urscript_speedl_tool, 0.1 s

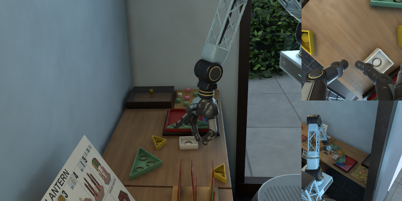R 161 673 1250, -11 99 -3, -60 -4 80, 15, tips 0 -21 176, 30 123 159, 0 18 178, -30 124 157. Base. Camera 1551, -2 37 93, 100 6 0

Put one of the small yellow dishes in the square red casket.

speedl(in_tool([0.105, -0.256, -0.003, -0.07, 0.08, 0.00]), a=5)
rq_move(228)
set_thumb([0.000, 0.000, 0.000])
set_index([0.000, 0.000, 0.000])
set_middle([0.000, 0.000, 0.000])
set_ring([0.000, 0.000, 0.000])
set_base([0.000, 0.000, 0.00])
